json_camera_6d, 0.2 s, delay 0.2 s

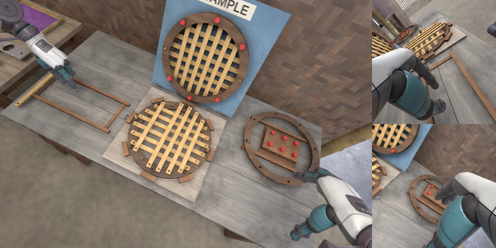R 279 195 457, -14 47 87, 37 -80 48, 119, tips 21 -14 152, 30 130 154, 6 130 155. L -474 -175 741, -4 51 86, -92 -36 17, 9, tips 29 -41 154, 30 -90 158, 7 -50 81. Base. Camera 729, 13 -47 -87
{"right": {"position": [0.279, 0.195, 0.457], "rotation": [-0.919, -0.389, 0.065, 0.370, -0.795, 0.480], "gripper": 0.119, "thumb": [0.021, -0.014, 0.152], "index": [0.030, 0.130, 0.154], "middle": [0.006, 0.130, 0.155]}, "left": {"position": [-0.474, -0.175, 0.741], "rotation": [-0.400, 0.781, -0.479, -0.916, -0.363, 0.172], "gripper": 0.009, "thumb": [0.029, -0.041, 0.154], "index": [0.030, -0.090, 0.158], "middle": [0.007, -0.050, 0.081]}, "base": [0.000, 0.000, 0.000]}

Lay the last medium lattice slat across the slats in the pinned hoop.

{"right": {"position": [0.279, 0.195, 0.457], "rotation": [-0.919, -0.389, 0.064, 0.370, -0.795, 0.480], "gripper": 0.119, "thumb": [0.021, -0.014, 0.152], "index": [0.030, 0.130, 0.154], "middle": [0.006, 0.130, 0.155]}, "left": {"position": [-0.567, -0.214, 0.751], "rotation": [-0.400, 0.782, -0.479, -0.915, -0.369, 0.161], "gripper": 0.009, "thumb": [0.030, -0.041, 0.154], "index": [0.030, -0.090, 0.158], "middle": [0.007, -0.050, 0.081]}, "base": [0.000, 0.000, 0.000]}
